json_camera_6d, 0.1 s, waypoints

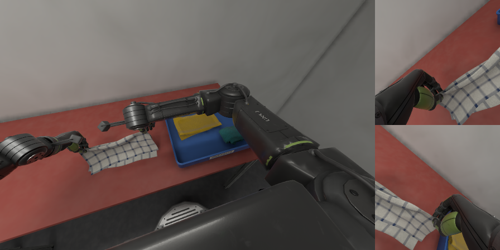R -194 26 579, 0 63 78, -31 -74 60, 0, tips 16 42 122, 21 56 124, 4 53 124, -13 52 121, -27 54 109. L -442 104 548, -1 63 78, 31 74 -60, 0, tips 16 -41 123, 21 -55 125, 4 -56 125, -12 -51 122, -28 -52 109. Base. Camera 609, 0 -62 -78
{"right": {"position": [-0.194, 0.026, 0.579], "rotation": [-0.951, 0.238, -0.197, -0.309, -0.740, 0.598], "gripper": 0.000, "thumb": [0.016, 0.042, 0.122], "index": [0.021, 0.056, 0.124], "middle": [0.004, 0.053, 0.124], "ring": [-0.013, 0.052, 0.121], "little": [-0.027, 0.054, 0.109]}, "left": {"position": [-0.442, 0.104, 0.548], "rotation": [0.952, -0.233, 0.201, 0.307, 0.741, -0.597], "gripper": 0.000, "thumb": [0.016, -0.041, 0.123], "index": [0.021, -0.055, 0.125], "middle": [0.004, -0.056, 0.125], "ring": [-0.012, -0.051, 0.122], "little": [-0.028, -0.052, 0.109]}, "base": [0.000, 0.000, 0.000]}

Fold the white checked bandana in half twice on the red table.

{"right": {"position": [-0.194, 0.027, 0.565], "rotation": [-0.953, 0.230, -0.196, -0.302, -0.746, 0.593], "gripper": 0.000, "thumb": [0.017, 0.053, 0.117], "index": [0.020, 0.048, 0.121], "middle": [0.004, 0.053, 0.122], "ring": [-0.013, 0.053, 0.121], "little": [-0.027, 0.054, 0.109]}, "left": {"position": [-0.442, 0.107, 0.520], "rotation": [0.953, -0.233, 0.194, 0.303, 0.740, -0.600], "gripper": 0.000, "thumb": [0.018, -0.057, 0.117], "index": [0.020, -0.045, 0.121], "middle": [0.004, -0.050, 0.123], "ring": [-0.012, -0.051, 0.122], "little": [-0.028, -0.053, 0.109]}, "base": [0.000, 0.000, 0.001]}
